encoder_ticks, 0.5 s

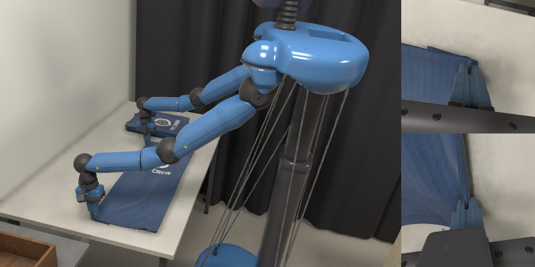R joints 8 44 34 -1 -85 -100, 624 -296 27, -14 0 -99, 99 3 -14, 4. L joints 11 41 39 -1 -88 -99, 610 321 25, -14 0 -99, 99 3 -14, 4. Torso joints 725. Base. Camera 62 1271 945, 15 -88 -45, -97 -22 10
2138,2548,2430,2034,1078,915,4,2170,2511,2496,2034,1048,921,4,725,0,0,2048

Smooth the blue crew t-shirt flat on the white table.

2137,2566,2388,2033,1101,916,4,2169,2549,2420,2033,1087,923,4,725,0,0,2048
